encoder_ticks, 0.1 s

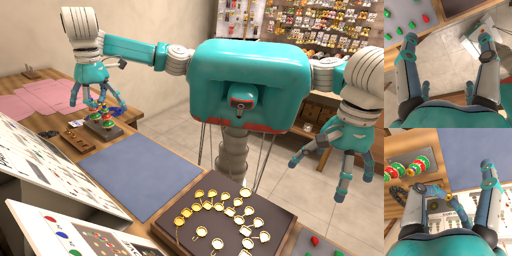R joints 80 88 -48 106 107 -106 33, 420 -394 150, 1 1 -100, 99 14 2, 10, tips 0 -12 110, 76 0 122, 0 11 111, -77 0 121. L joints 92 55 -59 94 -80 105 -29, 486 202 120, -1 0 -100, 0 -100 0, 126, tips 0 73 123, 73 0 123, 0 -73 123, -73 0 123. Torso joints 314. Base. Camera 893 -3 431, -83 -20 -53, -25 97 3
2955,3052,1497,3252,3268,845,2421,10,0,-12,110,76,0,122,0,11,111,-77,0,121,3097,2671,1379,3122,1135,3242,1724,126,0,73,123,73,0,123,0,-73,123,-73,0,123,314,0,0,2048

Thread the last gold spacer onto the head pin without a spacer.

2889,3194,1526,3302,3318,874,2280,0,0,-6,106,76,0,122,0,3,106,-76,0,122,3097,2671,1379,3124,1134,3242,1724,126,0,73,123,73,0,123,0,-73,123,-73,0,123,314,0,0,2048
